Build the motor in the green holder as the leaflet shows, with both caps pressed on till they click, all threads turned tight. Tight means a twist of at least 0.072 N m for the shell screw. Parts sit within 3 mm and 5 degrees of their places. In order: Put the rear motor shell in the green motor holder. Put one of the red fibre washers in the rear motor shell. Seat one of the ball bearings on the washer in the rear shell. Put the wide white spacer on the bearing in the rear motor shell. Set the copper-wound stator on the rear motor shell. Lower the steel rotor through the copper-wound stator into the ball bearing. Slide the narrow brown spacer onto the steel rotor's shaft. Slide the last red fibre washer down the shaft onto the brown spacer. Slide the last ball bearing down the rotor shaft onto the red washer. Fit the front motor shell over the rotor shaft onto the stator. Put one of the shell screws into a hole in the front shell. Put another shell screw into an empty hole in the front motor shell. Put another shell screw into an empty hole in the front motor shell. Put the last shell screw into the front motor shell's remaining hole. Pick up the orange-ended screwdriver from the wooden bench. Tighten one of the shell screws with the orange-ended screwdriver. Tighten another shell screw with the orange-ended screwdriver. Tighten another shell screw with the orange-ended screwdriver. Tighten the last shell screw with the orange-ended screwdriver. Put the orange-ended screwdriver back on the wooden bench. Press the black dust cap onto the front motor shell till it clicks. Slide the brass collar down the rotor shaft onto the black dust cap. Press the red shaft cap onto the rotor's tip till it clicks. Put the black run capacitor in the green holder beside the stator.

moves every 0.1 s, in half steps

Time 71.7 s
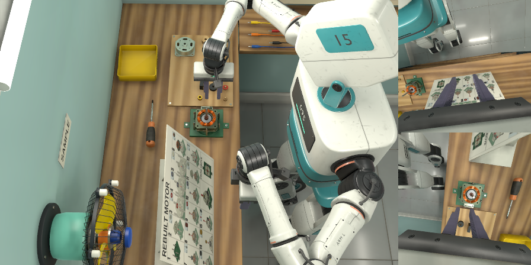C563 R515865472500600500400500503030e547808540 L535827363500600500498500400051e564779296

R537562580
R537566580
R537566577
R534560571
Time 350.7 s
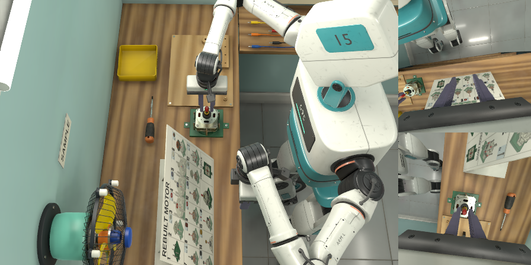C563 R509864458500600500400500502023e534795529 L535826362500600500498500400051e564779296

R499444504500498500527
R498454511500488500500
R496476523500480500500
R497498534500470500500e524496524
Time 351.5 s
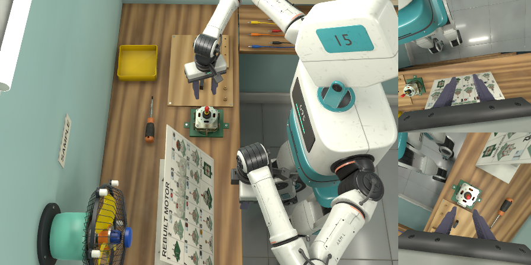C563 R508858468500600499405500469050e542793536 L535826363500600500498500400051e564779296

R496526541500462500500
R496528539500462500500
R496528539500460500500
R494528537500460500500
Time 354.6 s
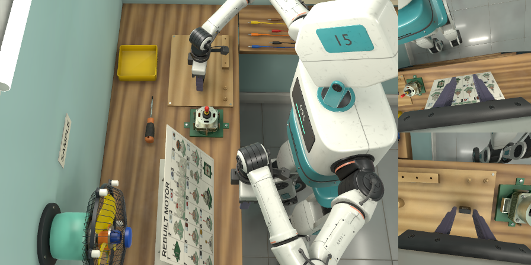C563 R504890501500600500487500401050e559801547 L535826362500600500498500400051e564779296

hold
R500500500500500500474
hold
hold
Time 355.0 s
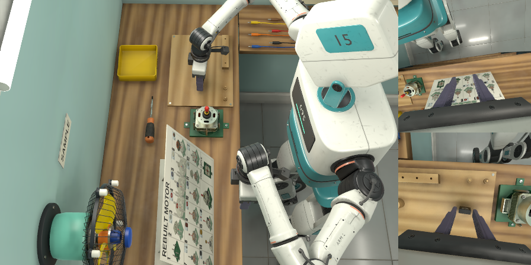C563 R504890501500600500487500401038e559801547 L535827362500600500498500400051e564779296

hold
hold
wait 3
R500490500
R500476500
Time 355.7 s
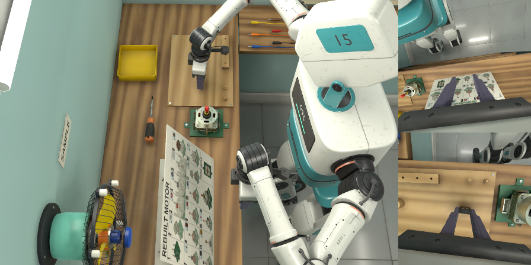C563 R504889501500600500487500401035e559801547 L535827363500600500498500400051e564779296

R500462497500504500500
R501454496498508499500
R501458490498518499500
R503470484500526500500
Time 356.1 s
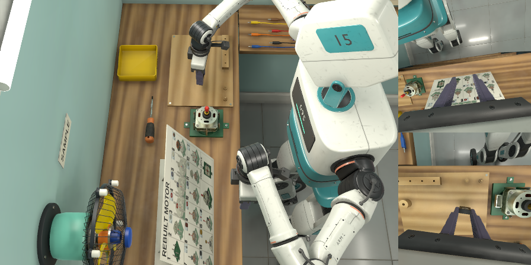C563 R504880500500600500480500402035e561799548 L535826362500600500498500400051e564779296

R504478480500532500500
R504482480500536500500
R505484478500536500500
R504484477500536500500
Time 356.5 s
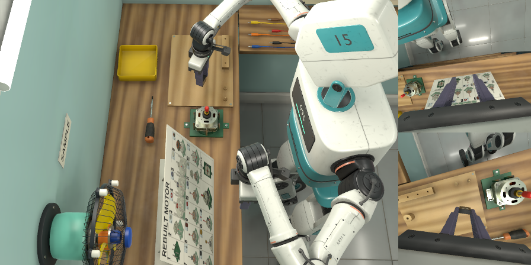C563 R505876495500600500456500410035e559799547 L535826363500600500498500400051e564779296

R503482479500536500500
R505484478498536499500
R505484478498536499500
R504484480500536500500
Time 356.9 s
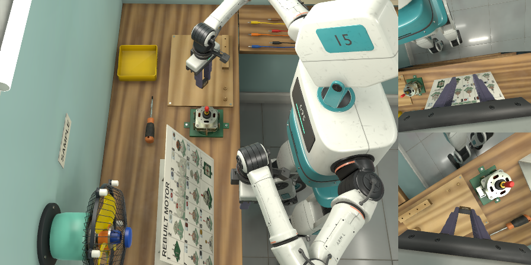C563 R506872491500600500433500426035e557798546 L535826363500600500498500400051e564779296

R503482479500536500500
R504482477500536500500
R505484478500536500500
R505484478500536500500e487490494
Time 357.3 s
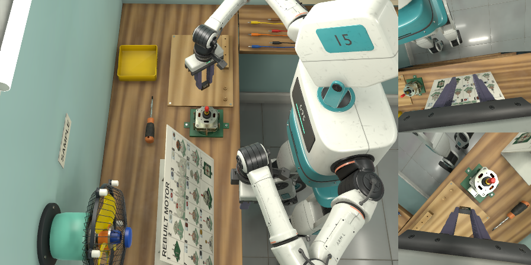C563 R507869486500600500415500447035e554798545 L535827362500600500498500400051e564779296

R504486477500536500500e485488493 Le503496500
R504488477500536500500
R504492477500536500500
R505496476498536499500
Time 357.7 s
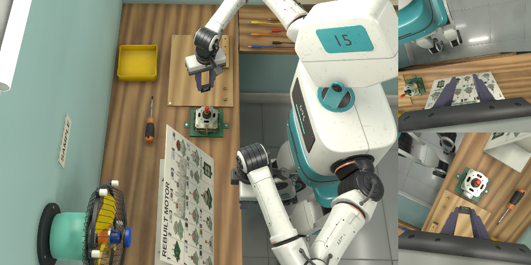C563 R508866481500600500404500472035e551796543 L535827362500600500498500400051e565778296

R507500474498534499500
R505504473500532500500
R504518480500526500500
R503532487500518500500
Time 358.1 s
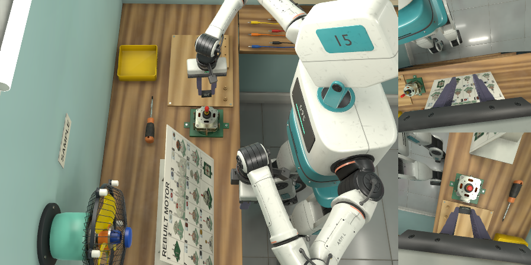C563 R509868476500600500400500495035e547797540 L535827362500600500498500400051e565778296

R501546493500510500500
R500552497
R500542500
R500526500499500502500
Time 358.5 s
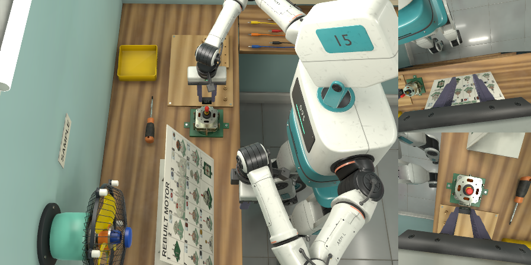C563 R509877475500600500400500500035e546800539 L535827363500600500498500400051e565778296

R500512500
hold
hold
hold
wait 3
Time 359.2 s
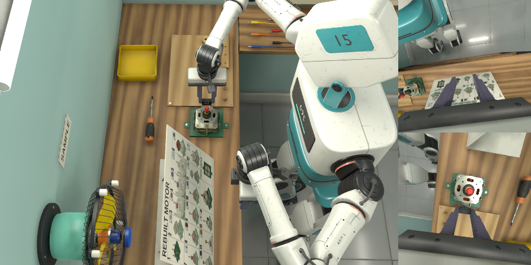C563 R509879475500600500400500500035e546800540 L535827362500600500498500400051e565778296

R501504490
R503510481
R502516483
R502522489
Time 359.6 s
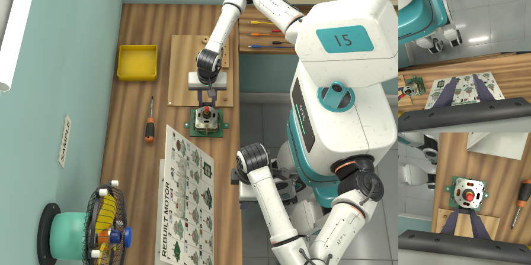C563 R510882472500600500400500500035e544801538 L535827362500600500498500400051e565778296

R500522494
R498518499
R500516500
R500520500
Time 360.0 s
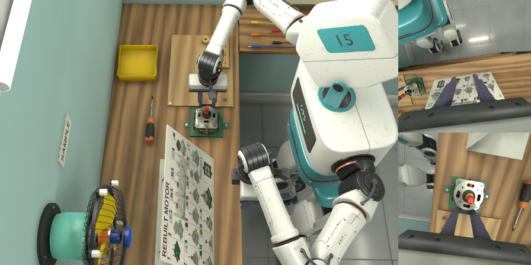C563 R510883471499600500400499500035e543802538 L535826362500600500498500400051e565778296

hold
R500520500
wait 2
R500514500
R500508500
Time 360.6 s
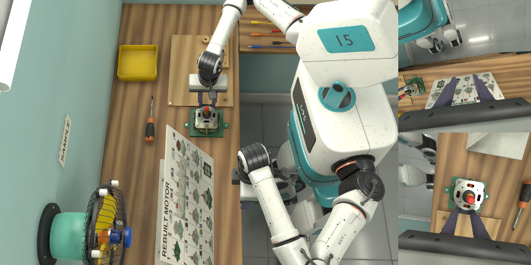C563 R510883471499600499400499500035e544802538 L535827362500600500498500400051e565778296

R500500500
R500494500501502498500
R500494500501504498500
R500496503500504500500
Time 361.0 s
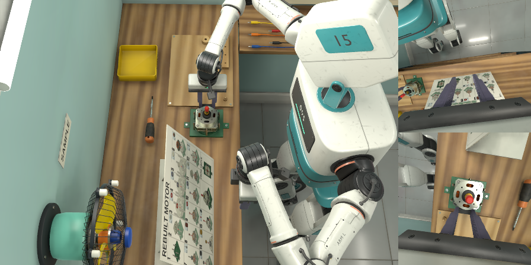C563 R510883471500600500400500501035e543802537 L535827362500600500498500400051e565778296

R500502503500504500500
R499506502
R500512500e495496496
R500514500
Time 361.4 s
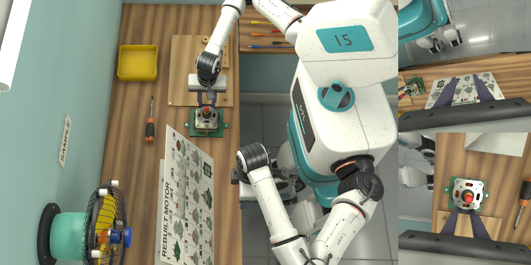C563 R510884472500600500400500503035e543802537 L535826363500600500498500400051e565778296

R500512500
R500508500
R500504500
hold
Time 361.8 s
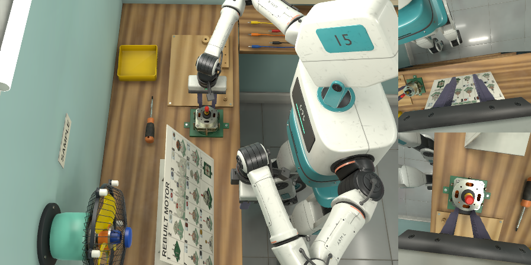C563 R510886472500600500400500503035e543802537 L535826363500600500498500400051e565778296

hold
R500500500500500500510
R500500500500500500509
hold
hold
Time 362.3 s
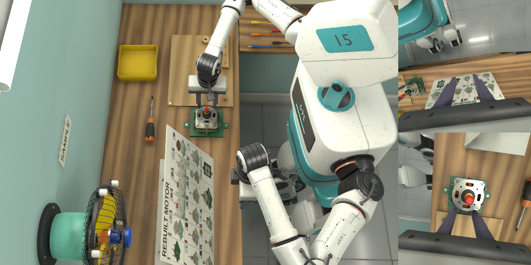C563 R510886472500600500400500503044e543802537 L535826362500600500498500400051e565778296

hold
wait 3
R500492500
R502480501
R500462503
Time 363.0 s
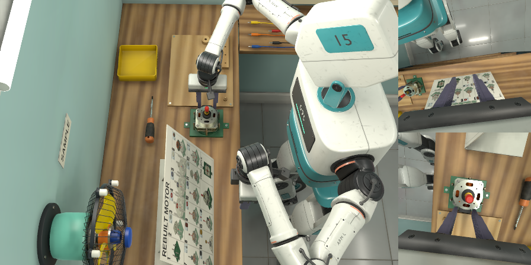C563 R510883472500600500400500503044e543802537 L535826362500600500498500400051e565778296

R499446507500500500526
R500436518
R501432530
R500430543
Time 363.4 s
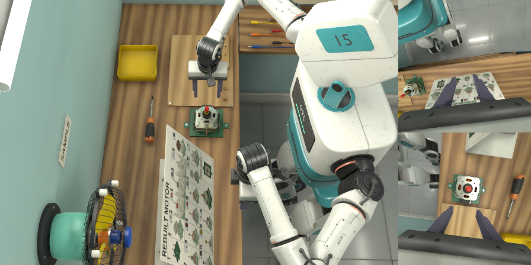C563 R510868477500600500400500503070e547798541 L535826362500600500498500400051e565778296

R501430554
R501432557
R501436554
R500452540
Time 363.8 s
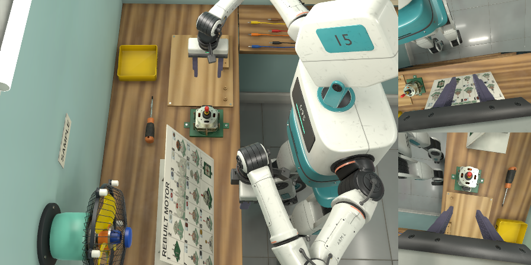C563 R510854488500600500400500503070e557795546 L535826363500600500498500400051e565778296

R500470524
R500486513
hold
hold
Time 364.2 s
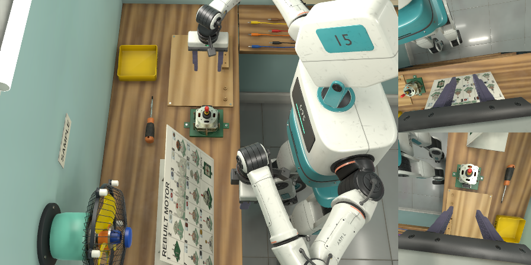C563 R510851491500600500400500503070e559794547 L535827362500600500498500400051e565778296

hold
hold
hold
hold
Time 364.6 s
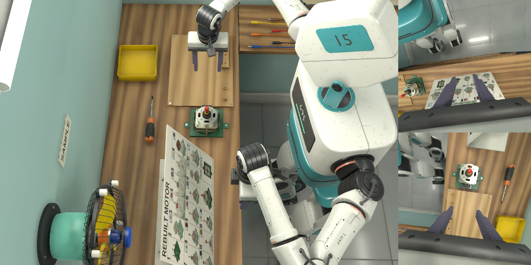C563 R510851491500600500400500503070e558794547 L535826362500600500498500400051e565778296

hold
hold
hold
hold
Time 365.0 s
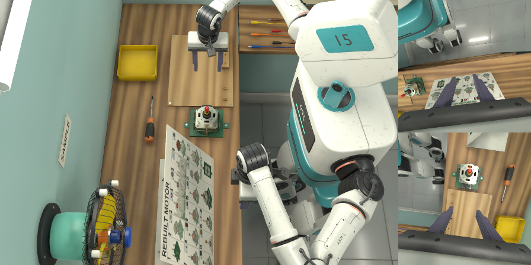C563 R510851491500600500400500503070e558794547 L535826362500600500498500400051e565778296

done
